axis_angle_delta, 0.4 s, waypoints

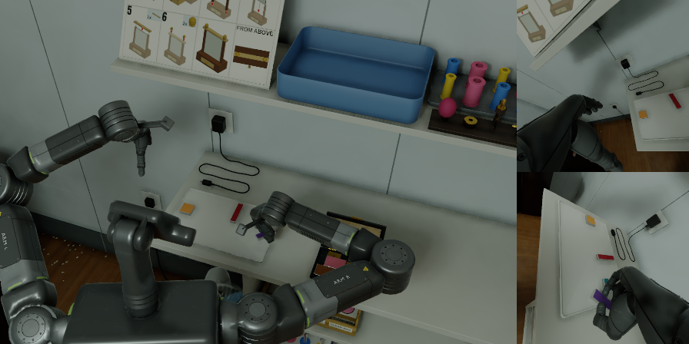R 460 -258 47, 0 -15 -99, 89 44 -7, 6, tips 18 32 106, 18 61 108, 7 45 63, -10 43 56, -22 42 51. L 502 48 323, 0 0 -100, -100 0 0, 96, tips 15 12 123, 21 -106 124, 4 -106 125, -13 -107 122, -28 -104 102. Camera -554 -212 1255, 73 -2 -69, -3 -100 -1

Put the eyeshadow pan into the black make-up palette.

right position: -3.5 -10.1 -0.4; rotation: 0.01 0.10 1.00 26.7; gripper: 0.0; thumb: 0.1 0.5 -0.3; index: 0.1 -0.5 -0.3; middle: 0.0 0.0 0.0; ring: 0.0 0.0 0.0; little: 0.0 0.0 0.0
left position: 0.0 0.0 0.0; rotation: -0.51 -0.83 0.23 0.1
